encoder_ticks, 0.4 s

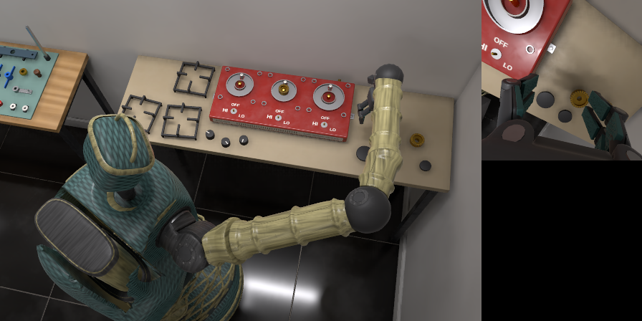R joints 132 44 40 88 -59 -75 -15, 811 -378 956, 0 0 -100, 67 -74 0, 88. Torso joints 506. Base. Camera -60 -636 2482, 27 31 -91, 63 -77 -8
3549,2545,2501,3052,1372,1195,1876,88,506,0,0,2048

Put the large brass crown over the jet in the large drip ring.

3509,2578,2482,3009,1345,1219,1814,88,508,0,0,2048
